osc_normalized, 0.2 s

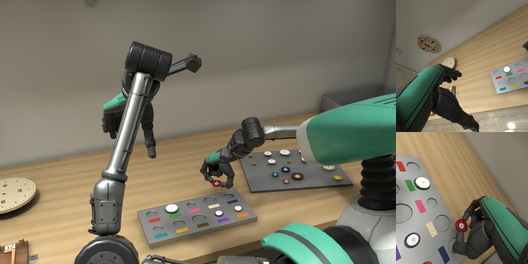R 592 -11 896, 0 1 -100, 96 29 0, 13, tips 17 26 106, 17 65 108, 6 43 68, -10 41 60, -22 40 54. L 467 284 1185, 0 0 -100, -100 0 0, 96, tips 15 12 123, 21 -106 124, 4 -106 125, -13 -107 122, -28 -104 102. Base. Camera -242 613 1578, 75 -50 -44, -57 -82 -3

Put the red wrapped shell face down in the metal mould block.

[0.058, 0.285, -0.007, 0.002, -0.001, 0.009, 0.77, 0.000, 0.000, 0.000, 0.000, 0.000, 0.000, 0.000, 0.000, 0.000, 0.000, 0.000, 0.000, 0.000, 0.000, 0.000, 0.000, 0.000, 0.000, 0.000, 0.000, 0.000, -1.00, 0.000, 0.000, 0.000, 0.000, 0.000, 0.000, 0.000, 0.000, 0.000, 0.000, 0.000, 0.000, 0.000, 0.000, 0.000, 0.000, 0.000, 0.000]
